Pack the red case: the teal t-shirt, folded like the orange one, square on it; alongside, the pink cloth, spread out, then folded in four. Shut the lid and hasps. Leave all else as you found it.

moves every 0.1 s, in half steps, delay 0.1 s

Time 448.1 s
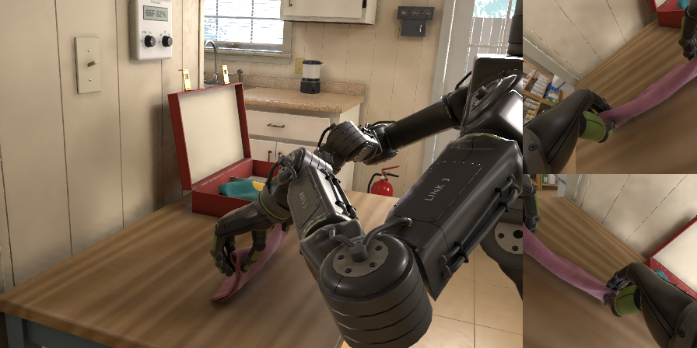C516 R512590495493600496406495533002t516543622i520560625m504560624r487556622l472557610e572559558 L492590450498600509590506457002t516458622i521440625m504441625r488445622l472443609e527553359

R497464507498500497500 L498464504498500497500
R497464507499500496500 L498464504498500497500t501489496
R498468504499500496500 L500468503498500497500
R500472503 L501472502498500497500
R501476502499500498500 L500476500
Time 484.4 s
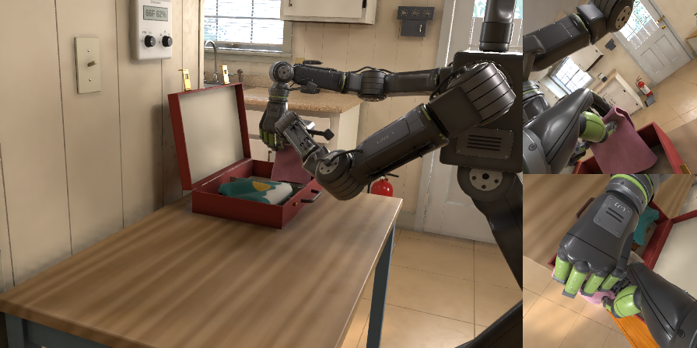C516 R516578635520586547464551422008t517538623i521561625m504562625r488558622l472560609e586531645 L535578628512580558472559424005t515459622i521439625m504439625r487444621l473442609e544567513

R503498498 L503500498504500499500
R503498498
hold
L500496497
hold
R501498494 L501498494
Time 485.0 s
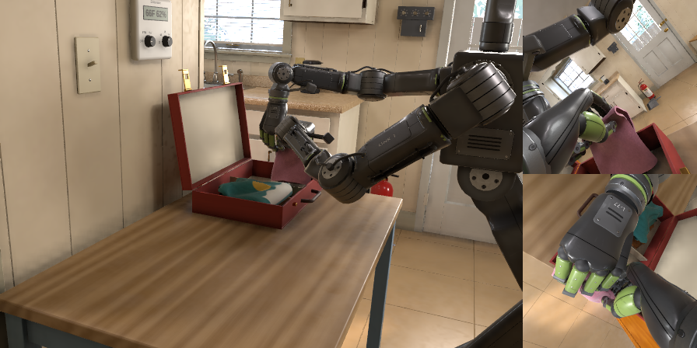C516 R516579636520585549465553423008t517538623i521560625m504562625r488558622l472560609e586530644 L535579629512579561473561426005t515459622i521439625m504439625r487444621l473442609e546569513

R497500490e495494494 L499498491
R497500485 L497500485
R495498484 L494500482
R495500479 L495500479
R494502477503500500500 L495500479
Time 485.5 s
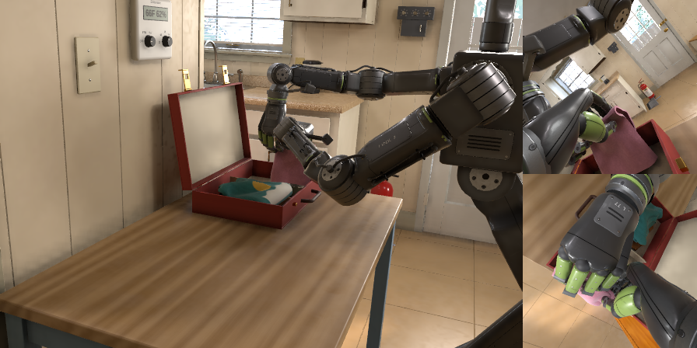C516 R515579633520585549465553423008t517538623i521560625m504562625r488558622l472560609e585530643 L534579626512579561473561426005t515459622i521439625m504439625r487444621l473442609e546570511

R494502477 L494502477
R492502476 L492504476499500498500
R493502473 L493502473
R493502473 L492502471e494500477
R492502471 L492502471
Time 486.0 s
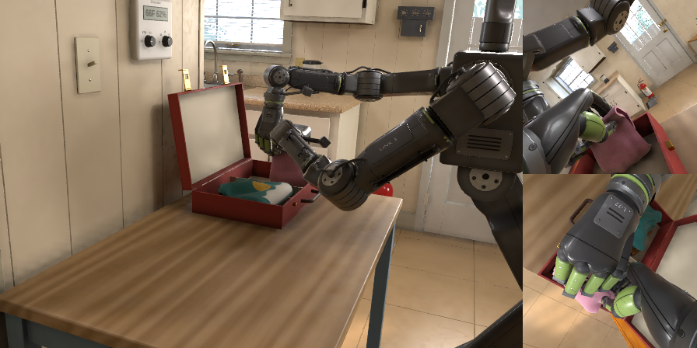C516 R513581627520584550465554424008t517538623i521560625m504562625r488558622l472560609e582530640 L532580620513579560473561426005t515459622i521439625m504439625r487444621l473442609e545571506

R490504473 L492502471
R490506473500498500500 L492506471
R493508473 L493508473
R493510473498500501500 L493510473498500501500
R492512476 L492512476
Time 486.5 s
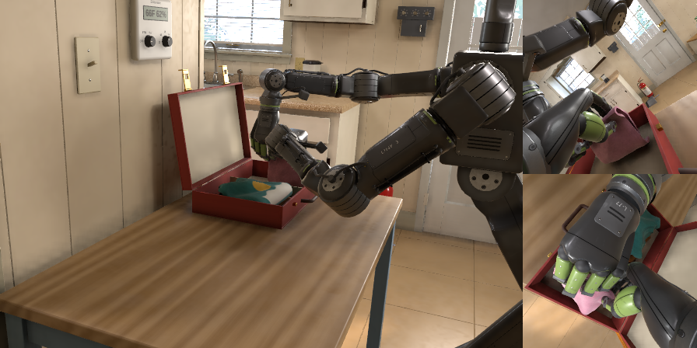C516 R510583620520584550466554423008t517538623i521560625m504561625r488558622l472560609e578531635 L529583613512579560473561425005t515459622i521439625m504439625r487444621l473442609e545572500

R494514477498500501500 L494514477498500501500
R495516479497500502500 L495516479497500500500
R496516481497500502500 L495516479496500501500
R495516484497500502500 L496516481
R497516485 L497516485497500502500
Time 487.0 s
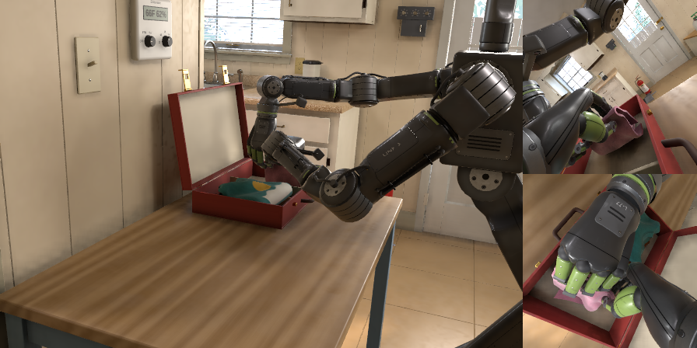C516 R508588614519586548465551422008t517538623i521560625m504562625r488558622l472560609e577534631 L526587607511581558473559424005t515459622i521439625m504439625r487444621l473442609e545573496

R498516487497500502500 L498516487497500502500
R497514490496500501500 L499514488497500502500
R499512491496500501500 L497514490496500501500
R499512491497500502500r500499500 L499512491496500501500
R500510493497500502500 L500510493497500502500
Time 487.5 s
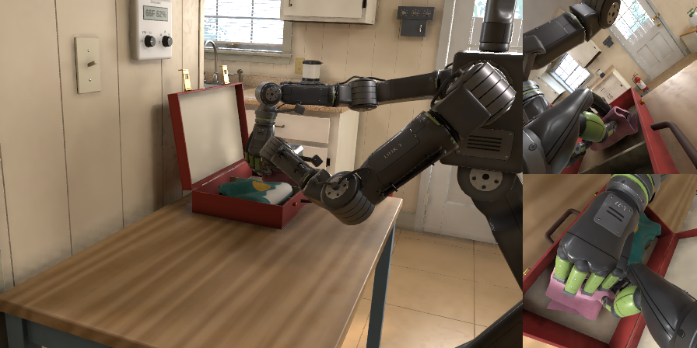C516 R506592611518588545464548420008t517538623i521561625m504562625r488558622l472560609e576537629 L525592604510583555472556422005t515459622i521439625m504439625r487444621l473442609e546574494

R501506494 L501506494497500502500
R503502498498500501500
R503498500
Rl500499500
hold
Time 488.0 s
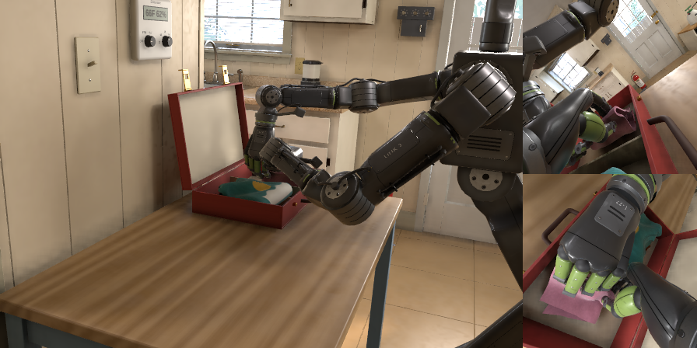C516 R506594610517589543463546419008t517538623i521561625m504562625r488557622l472560609e576538629 L525594603510584554471554421005t515459622i521439625m504439625r487444621l473442609e546574493

hold
hold
R503496500 L503498500
hold
L503498500
R503498500
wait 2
R502494499 L503494498
R500490497 L502490496
R501486494 L501486494
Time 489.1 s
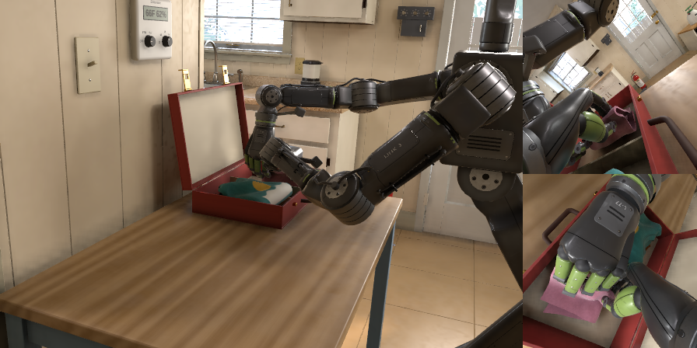C516 R506594611517589543464546419008t517538623i521561625m504562625r488557622l472559609e576538629 L525593603510584554471554421005t515459622i521439625m504439625r487444621l473442609e545574493

R501484494 L501486494
R501486494 L501486494
R501488494 L501488494
hold
hold
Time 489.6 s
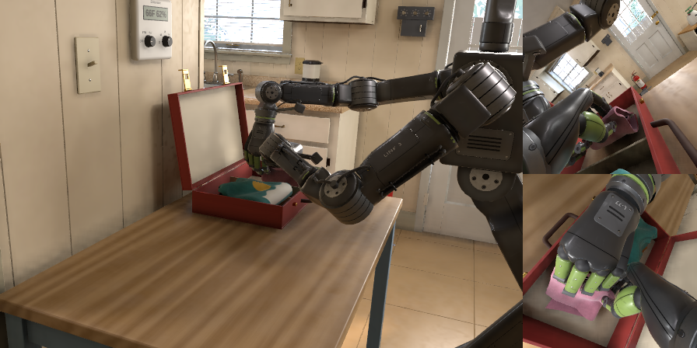C516 R506591609517589543464546419008t517538623i521561625m504562625r488557622l472559609e576536629 L524591602509584554471554421005t515459622i521439625m504439625r487444621l473442609e545573492

hold
R503498500498500501500t502523489i500487495m500493497
R503496500t502525489m500492497 Lt502487495
R503496500498500501500t501517493i499490497m500494498r500501500l500502500 L503496500498500501500t502492497i500508498m500503499r501499500l499499500
Rt499501499i499499500m501500500r499506500l500506500 Lt501504500i500501499m500499500r501494500l499494500
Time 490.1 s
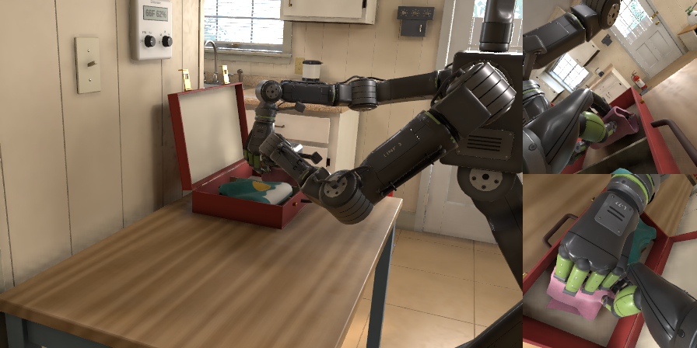C516 R505590609517589542463546419006t517540623i521561625m504562625r488557622l472559609e576536629 L524590602509584554471554421005t515459622i521439625m504439625r487444621l473442609e545573492

R503496500498500501500t498490501i500504500m500503500r500508500l500507500 Lt500511502i500497500m500496500r500491500l500492500
Rt498488501i500505500m500505500r500508500l500508500 L504496499498500501500t500512502i500495500m500495500r500492500l500492500
R503496500497502500500t498486501i501508500m500507500r500508500l500508500 L503494500t500514501i500491500m500493500r500492500l500492500
R503494500t499490501m500506501r500506500 L500494500498500501500t500508500i500495500
R503494500498500501500t500493500i500506500m500506500r500506500l500506500 L503496500t500507500i500494500m500494500r500494500l500493500
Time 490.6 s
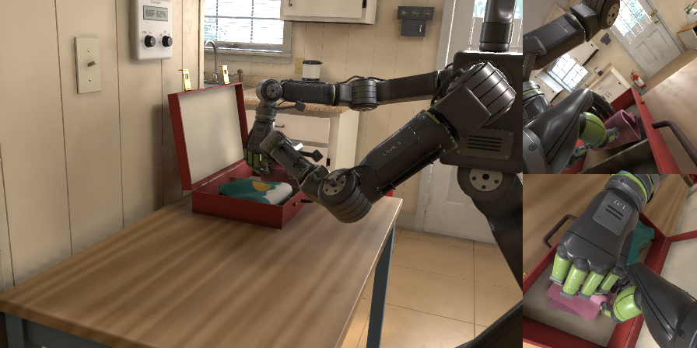C516 R505590610517590541463544418028t515525624i521568625m504568625r488568622l472570610e576536630 L524590602509585552471552420028t515475624i521432625m504432625r488432622l472431609e544572492

R504494499t500495500i500505500m500505500r500506500l500506500 L503494500498500501500i500496500m500495500r500495500l500495500
R504494499497500502500t500497500m500504500 L503492500497500502500t500504500i500495500m500495500r500495500l500495500
R504492502492500503500t500498500i500503500m500503500r500503500l501503500 L503492500494500502500t500503500i500496500r500496500l500496500
R504488505488500504500e507496513 L502488503491500504500m500498500
R504484505486500505500t500498500i500502500m500502500r500502500l500502500 L504482505487500507500t500502500m500498500l500498500
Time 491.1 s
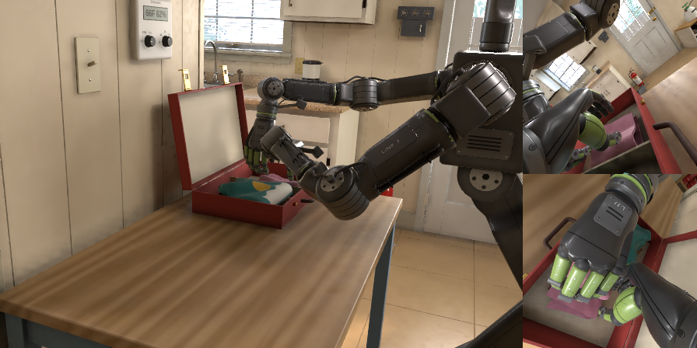C516 R506588610515592537462539416041t515519624i521575625m504575625r488575622l472577610e577537631 L525589602508587549470549418041t515481624i521425625m504425625r488425622l472423609e543571493

R505478504487500507500m500501500 L505478506486500505500i500499500r500499500
R506476505487500507500m500501500 L504476505486500505500t500502500i500499500r500499500l500499500
R505474506488500504500 L506472505486500505500e478468514
R505472506488500504500t500499500i500501500m500501500r500501500l500501500 L505468506487500507500i500499500m500499500r500499500l500499500e478466514
R505468506487500507500 L504468505487500507500i500499500r500499500
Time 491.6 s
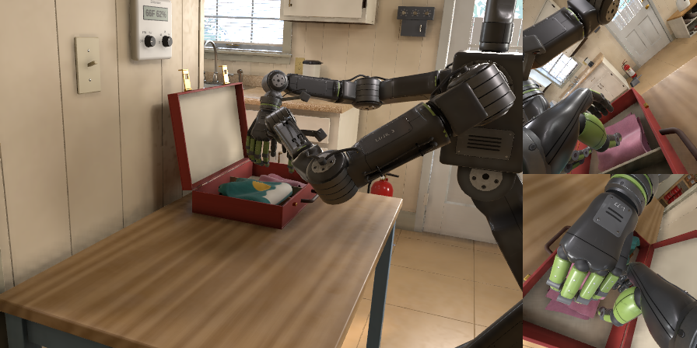C516 R506583611510596525460527412044t515517624i521576625m504576625r488577622l472579610e581536637 L525583604503593537468536413044t514483624i521424625m504424625r487423622l473421609e537564495

R506468505487500507500 L504470505488500504500
R505480504492500503500 L505480504492500503500
hold
hold
hold
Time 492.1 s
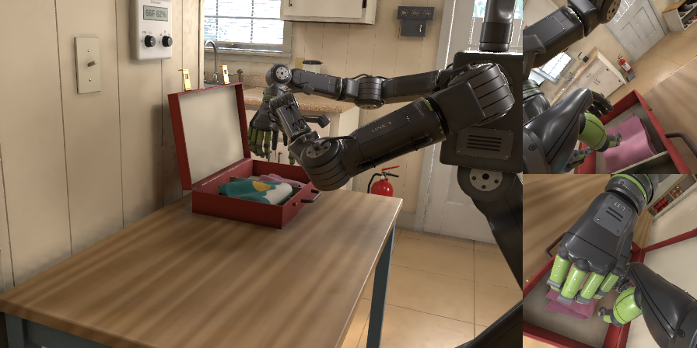C516 R507578612507598518460519411045t515517624i521577625m504577625r488577622l472579610e583536640 L526578605500595531467529410045t514483624i521423625m504423625r487423622l473421609e534558499

L500498497
hold
L500498497
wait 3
R502490503498502501500
R503484510497502502500t500499500i500501500m500501500r500501500l500501500
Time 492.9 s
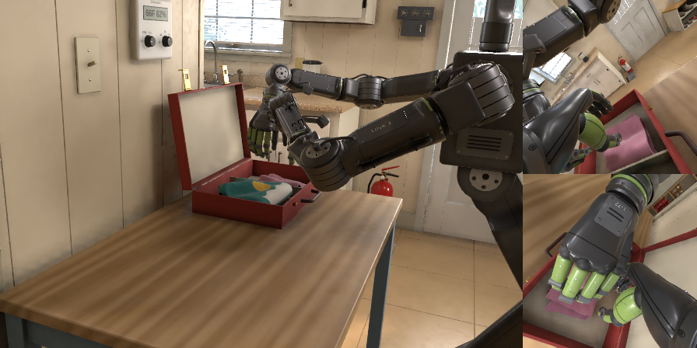C516 R506578612507598518460520411045t515517624i521577625m504577625r488577622l472579610e583536640 L525578604500595531467529410045t514483624i521423625m504423625r487423622l473421609e534558499

R502478513495504504500 L503498498497500500500
R502476513494504502500
R503474515494504502500 L503496500498500501500
R502474516495504504500 L503498500498500501500
R502472516495504504500 L504498499498500501500
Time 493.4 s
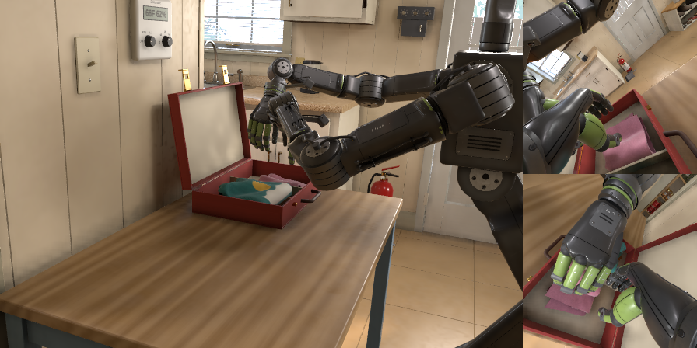C516 R506573616506599513456514411047t515516624i521578625m504578625r487578622l472580610e585534642 L525578604500596529467528410045t514483624i521423625m504423625r487423622l473421609e534557499

R502470516492506503500 L503498498497500502500
R499466516492506503500 L502498499
R499466516494506505500t500499500i500501500m500501500r500501500l500501500 L502498499497500500500
R499466516494506505500 L502500499496500501500
R499466516491506504500 L503500500
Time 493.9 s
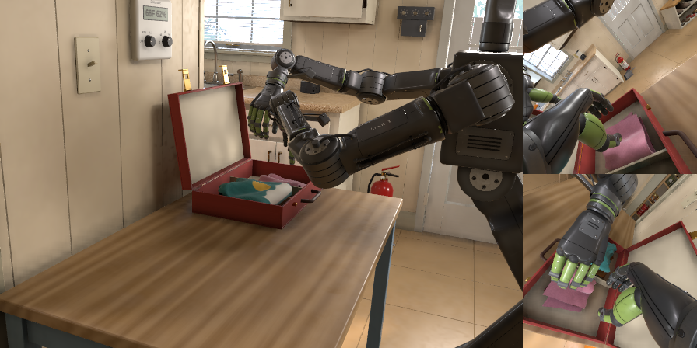C516 R506565620503600507452507413047t515516624i521578625m504578625r487578622l472580610e586532645 L526579605499596527466525409045t514483624i521423625m504423625r487423622l473421609e533557500

R498466514491506504500 L503498500498500501500
R497464512491506504500r500501500l500501500 L503500500496500501500
R495464511491506504500 L503500500496500501500
R494464509492508506500t500499500i500501500m500501500e500484503 L503500500496500501500
R492464506492512506500e504484505 L503500500494500502500
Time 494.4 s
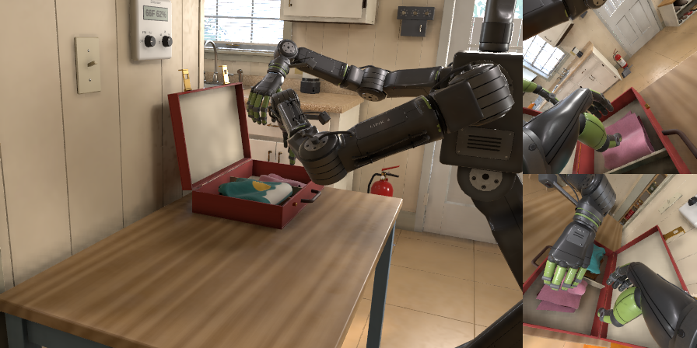C516 R504556624499600498447497416048t515515624i521579625m504579625r487580621l472582610e587529646 L526579605498597523466521408045t514483624i521423625m504423625r487423622l473421609e533555501

R492464503491516509500 L504500502491500504500l500499500
R493464500491522511500 L504504505488500504500
R492464499489526513500t501499500i500501500r500501500l500501500 L505506506486500505500
R490464497489528513500 L507508510484500505500
R491464494491528514500t500499500m500501500 L505508511484500505500t501501500i500499500m500499500r500499500
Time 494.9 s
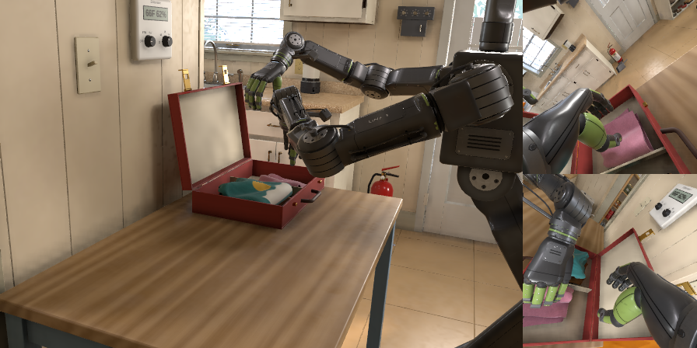C516 R501547625489599490433485427050t515514624i521579625m504580625r487580621l472582610e591528650 L526581606495599514466511407045t514483624i521423625m504423625r487422622l473420609e533552506

R490466493492528513500 L505510511486500505500
R489466491491526511500t500499500r500501500l501501500 L505510514486500505500t500501500
R487466489489528513500 L505512514484500505500
R486470488491528514500t500499500i500501500m500501500 L505512514485500506500
R486472488492528513500 L505512511486500505500
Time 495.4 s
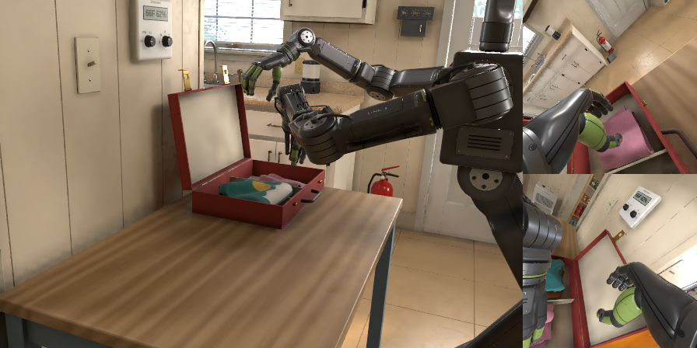C516 R497538624474596486419471449052t515513624i521580625m504580625r487581621l473584610e596530654 L527584610491600498465495406047t515484624i521422625m504422625r487422622l473420609e533548516

R486474488492526513500 L504510509486500505500
R487476485494526512500 L503510508486500505500e508480531
R485480483495528511500e501494502 L504510505490500503500e504478526
R483480483498530511500 L504508505492500503500e504480522
R483480483501530512500 L504508505494498502500e505486521
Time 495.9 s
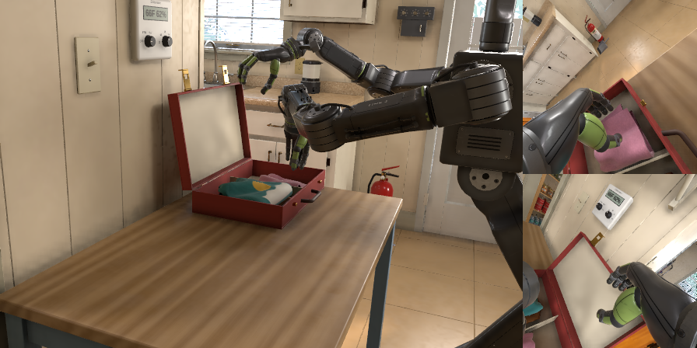C516 R492531621460591489413459474053t515513624i521581625m504581625r487581621l473584610e598530655 L528588613487598486466482408047t515484624i521422625m504422625r487422622l473420609e535543524

R482482478501528512500 L502508506496498501500e507488520
R482482478500526510500 L501508504496500501500e507488520
R481484477500526510500 L502508503496500501500e507490520
R481486477501526509500 L501508502494500502500e507488520
R481486477501526509500 L501508502494500502500e508488519
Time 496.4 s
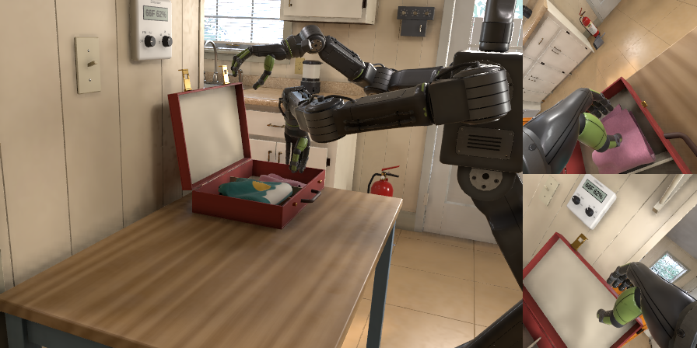C516 R486527617450587500414450497053t515513624i521581625m504581625r487581621l473584610e593529652 L528591615487597480467476409047t515484624i521422625m504422625r487422622l473420609e537540529

R481488477501524509500 L502506503496500501500e508488519
R482488476500522507500 L502506503496500501500e510490517
R484490477500520507500 L501506502e507492517
R483490480500520507500 L501506502498500501500
R483494480500520507500 L500506500496500501500
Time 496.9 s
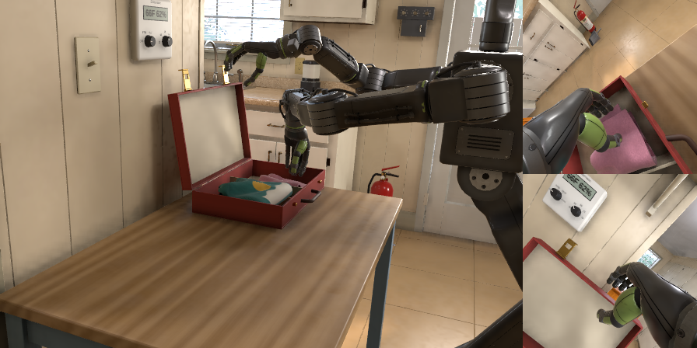C516 R480524612445583512419444516053t515513624i521581625m504581625r487581621l473584610e585529644 L528594616486596475467472410047t515484624i521422625m504422625r487422622l473420609e538536533

R485494479502516506500 L502504499496500501500
R487494482502514506500 L502502499
R488494484501514504500 L500502500498500501500
R489496485501512504500 L502504499498500501500
R495496489 L502502499498500501500
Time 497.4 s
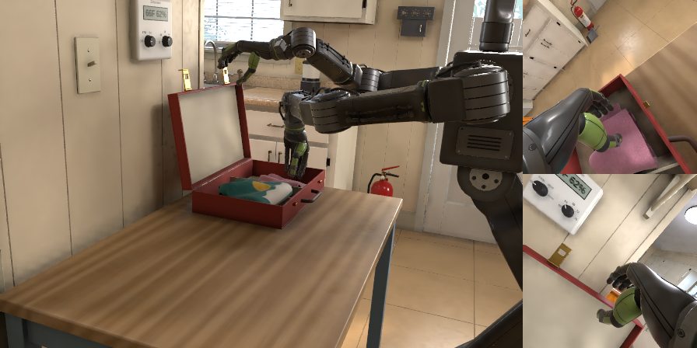C516 R476523608443580521425440528053t515513624i521581625m504581625r487581621l473584610e578529635 L528596616485595472467469411047t515484624i521422625m504422625r487422622l473420609e540536536

R501498494500502500500
L503496498
hold
hold
hold
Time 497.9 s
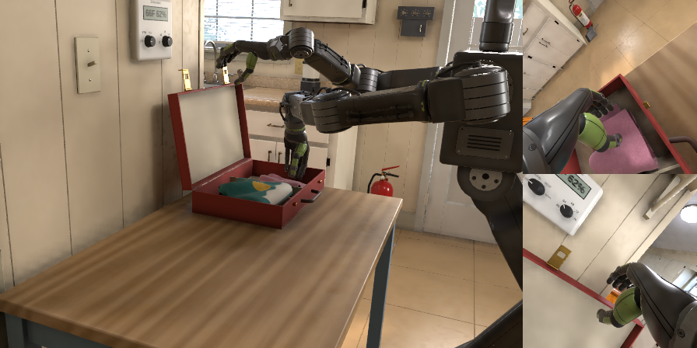C516 R475523607443579523427439530053t515513624i521581625m504581625r487581621l473584610e577529634 L528596616485595471467468411047t515484624i521422625m504422625r487422622l473420609e541536536

hold
hold
R501498494
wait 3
L500504497
L502510499500498500500
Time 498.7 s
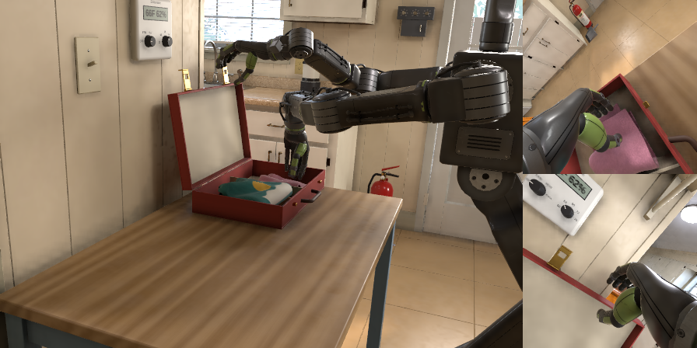C516 R475523607443579523427439530053t515513624i521581625m504581625r487581621l473584610e577529633 L528596616485595471467468411047t515484624i521422625m504422625r487422622l473420609e541536536

L503514498
L503512498
L503506498m500498500
hold
hold
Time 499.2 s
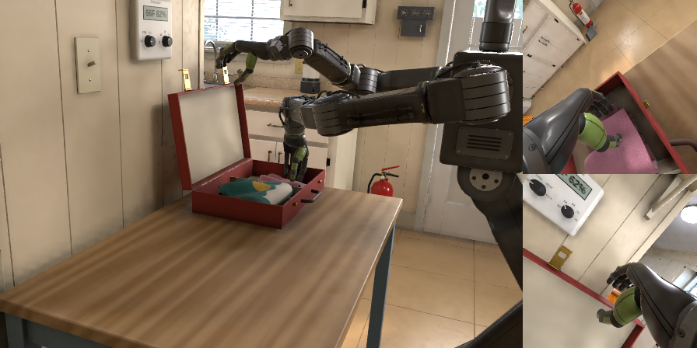C516 R475523607443579523427439530053t515513624i521581625m504581625r487581621l473584610e577529633 L528599616485595471468468411047t515484624i521422625m504423625r487422622l473420609e542538537

L502498499
L502502499m500498500
L504506499
L504508499
L503508500500502503500m500497500
L502494499500500500500
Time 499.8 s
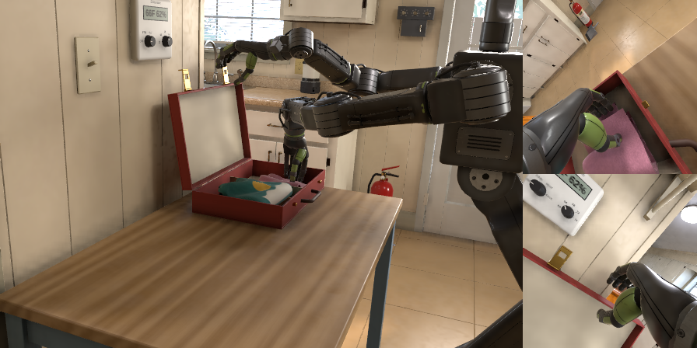C516 R475523607443579523427439530053t515513624i521581625m504581625r487581621l473584610e577529633 L528601616485595471468468411047t515484624i521422625m504422625r487422622l473420609e542539537

L503490498500500500500
hold
Lm500498501
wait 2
L503500498m501499500
L502502496498502501500
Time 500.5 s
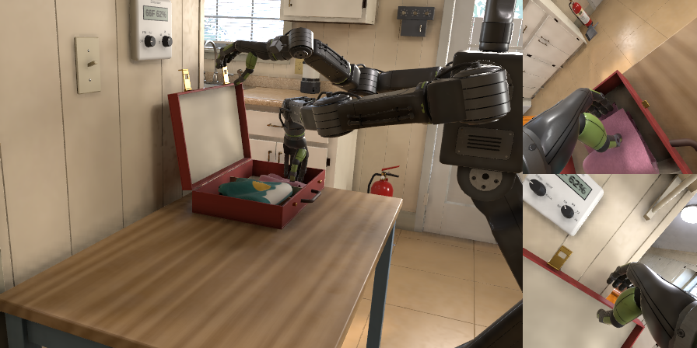C516 R475523607443579523427439530053t515513624i521581625m504581625r487581621l473584610e577529633 L528600616485595471468468411048t515484624i521422625m504421626r487422622l473420609e542539537

Lm501499499
L502498496
hold
Lm500499500
hold
L502498496
L502500496m499500500
L500502497502500499500
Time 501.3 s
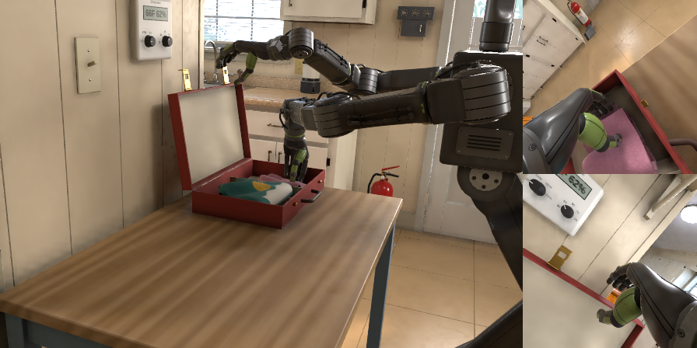C516 R475523607443579523427439530053t515513624i521581625m504581625r487581621l473584610e577529633 L528601616484594471467467411048t515484624i521422625m505421625r487422622l473420609e542539537

L499502496t500499500r500503500l500503500
Lt500499500m500501500r500501500l500501500
L501500494m501500500r500503500l500503500
Lt500495499i500503500m500501500r500504500l500504500
L500500493t500499500i500502500m500503500r500501500l499500500
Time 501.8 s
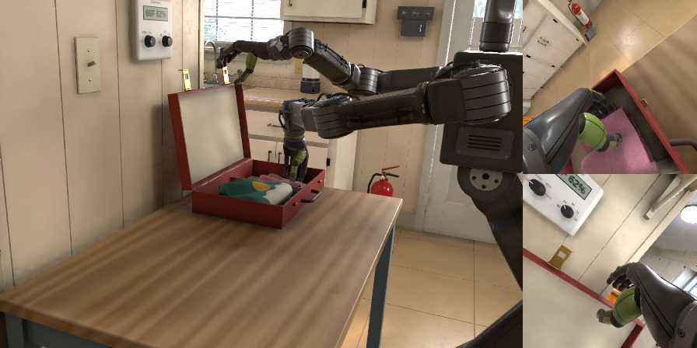C516 R475523607443579523427439530053t515513624i521581625m504581625r487581621l473584610e577529633 L528601616485595472467468411046t515483624i521423625m504422625r487424622l473422609e542539536

L500500493t500495500i500502500m500502500r500503500l500502500
L500498493t500500501m500502500r500499500l500499500
L500498493t500496500i500502500r500503500l500504500
L499498491t500492499i500505500m500502500r500504500l500504500
L500498490t501491498i500505499m500503499l500504500
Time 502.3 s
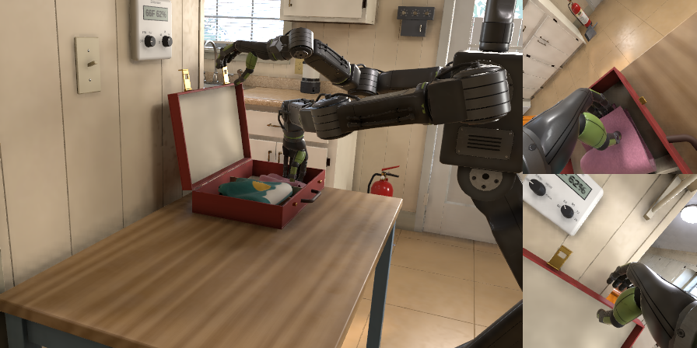C516 R475523607443579523427439530053t515513624i521581625m504581625r487581621l473584610e577529633 L527602615485595471467468411038t515479625i521426625m504424625r487427622l472425609e541540535

L500498490t500495499i500504500m500503500r500503500l500503500
L497498490t500499500r500503500l500503500
L497498490t500502501l500503500
Lm500501500r500503500l500503500
Lm500501500
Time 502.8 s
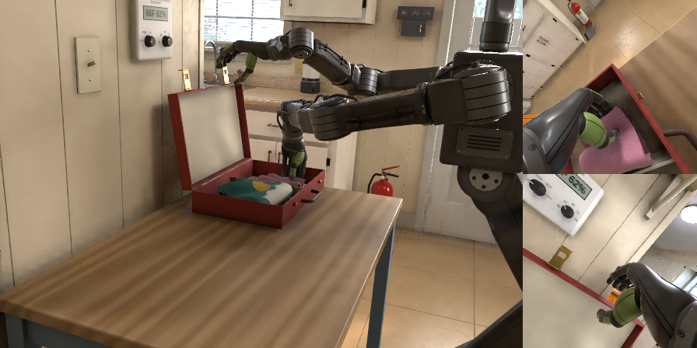C516 R475523607443579523427439530053t515513624i521581625m504581625r487581621l473584610e577529633 L526602613485595471467468411029t515473624i521431625m504428625r488433622l473431609e540540533

Lr500502500l500502500
Lm500501500
L502496496
L503494498t500501500i500499500r500499500l500499500
L502490499t500503500i500498500r500495500l500495500
L503484500t500504500i500497500m500499500r500493500l500493500
L504478502500498500500
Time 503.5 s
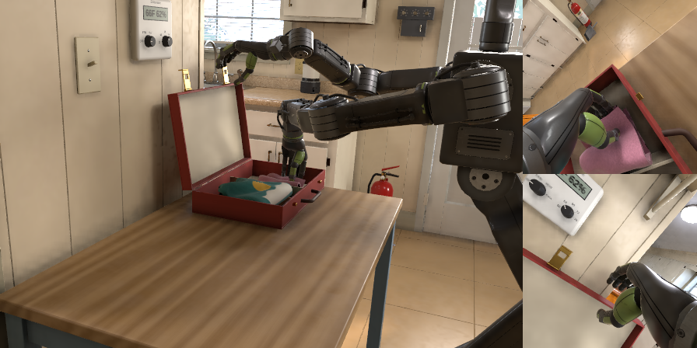C516 R475523607443579523427439530053t515513624i521581625m504581625r487581621l473584610e577529633 L527601613485595471467468411030t515475624i521430625m504429625r487433622l473431609e539540533

L504470502503496500500
L503462498506492498500t500499500r500503500l500503500
L502456489512486496500t500499500i500501500m500501500r500501500l500501500e474482467
L503452480516480495500i500499500m500499500r500502500l500502500e465482449
L504452472516480495500t500495499i500502500m500501500r500503500l500503500
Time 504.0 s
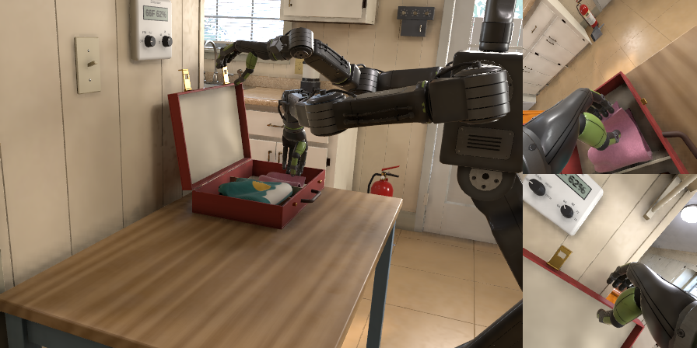C516 R475523607443579523427439530053t515513624i521581625m504581625r487581621l473584610e577529633 L527593613487596475473472408034t515477624i521428625m504428625r488430622l473428609e536536529

L505452469515482494500t500499500i500502500m500502500r500501500l500501500
L505458469512484496500t500494499i500503500m500502500r500503500l500502500
L504466472510488497500t500501500i500501500r500499500l500499500
L504480485t500494499i500503500m500501500
L501492494t500503501i500500501r500498500
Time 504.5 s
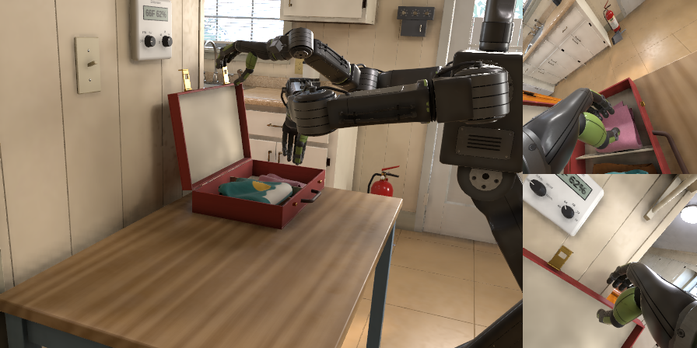C516 R475523607443579523427439530053t515513624i521581625m504581625r487581621l473584610e577529633 L528581606494599487487486402028t515473623i521431625m504430625r488432622l473430609e528534513

hold
Li500499500
L503498498500498500500i500499499m500499500r500499500l500499500
L500498490502496499500
L499496481504492499500t500502500r500499500l500498500
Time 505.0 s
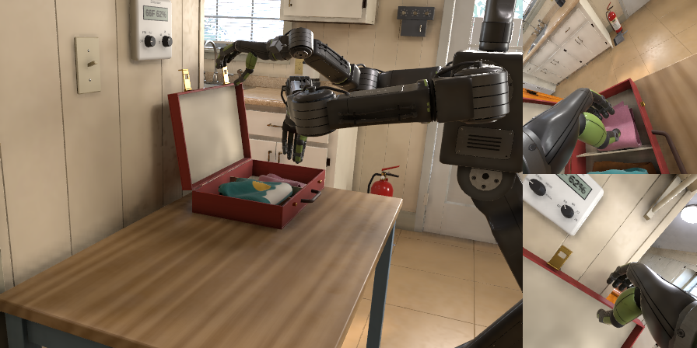C516 R475523607443579523427439530053t515513624i521581625m504581625r487581621l473584610e577529633 L528581606495599487488487402030t515475624i521431625m504431625r487430622l473428609e528534513

L497496475507490500500
L496496471509488499500i500499500m500499500r500499500
L494496465509486499500
L493494460510486500500t500502500i500498500m500498500r500498500l500498500
L494494457512484499500e494504440
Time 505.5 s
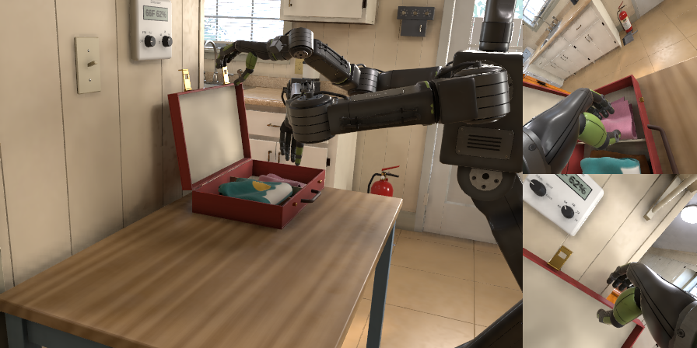C516 R475523607443579523427439530053t515513624i521581625m504581625r487581621l473584610e577529633 L527580599497600493498493400033t515477624i521429625m504429625r487429622l473427609e526536503

L493494453512484499500t500502500i500498500m500498500r500498500
L492494449512482499500
L493494446513480498500t500502500i500498500m500498500r500498500l500498500
L489494441513480498500
L490494438510480497500t500504500i500496500m500496500r500496500l499496500
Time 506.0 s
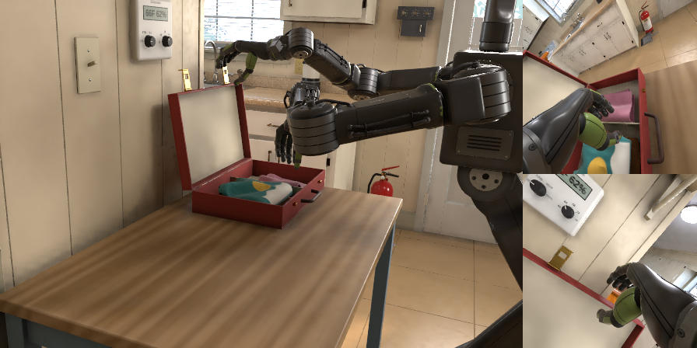C516 R475523607443579523427439530053t515513624i521581625m504581625r487581621l473584610e577529633 L524579586498600505515505401038t515479624i521427625m504427625r487426622l473424609e526538484

L491490433504476499500r500497500
L491490430500472500500t500505500i500495500m500495500r500496500l500495500
L489490424499470498500r500497500l500497500
L487490421499470498500t500505500i500496500m500496500r500495500l500496500
L489490419497470500500l500497500
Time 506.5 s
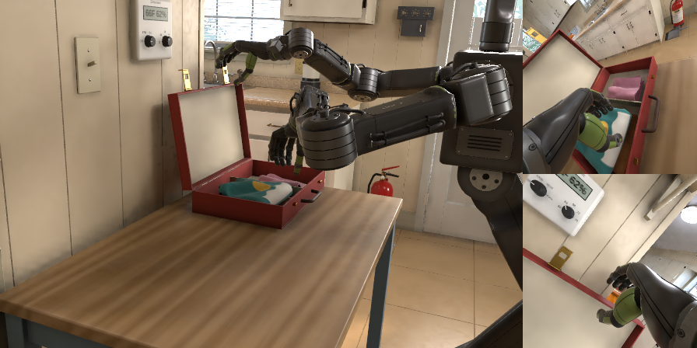C516 R475523607443579523427439530053t515513624i521581625m504581625r487581621l473584610e577529633 L520577568497600509538510408049t515485624i521421625m504421625r487421622l473418609e530539464

L489488419497470500500t500505500i500496500m500496500r500495500l500497500e526482437
L489488424497470500500r500497500l500497500e527480441
L488490429497472500500t500504500i500495500m500496500r500496500l500496500e527482448
L488492435498476501500
L488492439498478501500t500504500i500496500m500496500r500496500l501500500
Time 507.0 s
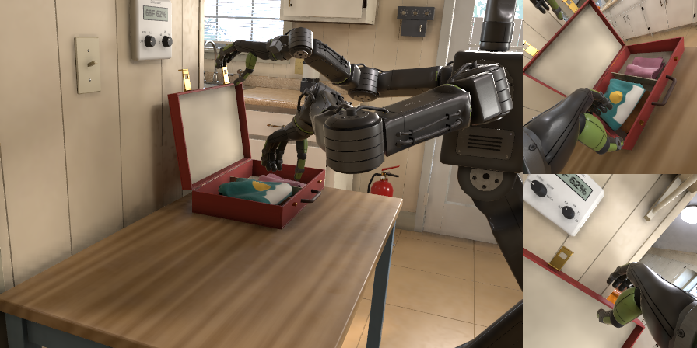C516 R475523606443579523427439530053t515513624i521581625m504581625r487581621l473584610e577529633 L516574546495600507563509423060t515491624i521416625m504416625r487415622l472413609e538534447

L490492445500480500500l500499500
L491492447500482500500t500504500i500497500m500496500r500497500l500496499
L492494451498482501500
L491494457500482503500t500503500i500497500m500497500r500497500l500497499
L492494461501484502500
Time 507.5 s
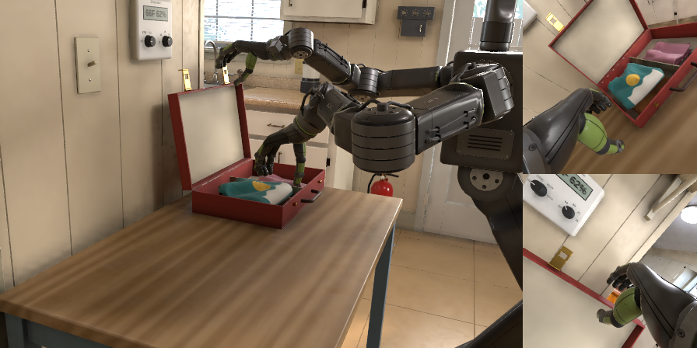C516 R475523606443579523427439530053t515513624i521581625m504581625r487581621l473584610e577529633 L512573530493600506576509436070t515496624i521411625m504411625r487410622l473408608e546531435

L493494463500486500500t500502500i500497500m500498500r500497500l500498499
L494494467500488500500
L494494472500488500500t500502500m500498500l500498499
L496496478498490501500i500499500
L498496484498492501500l499497499
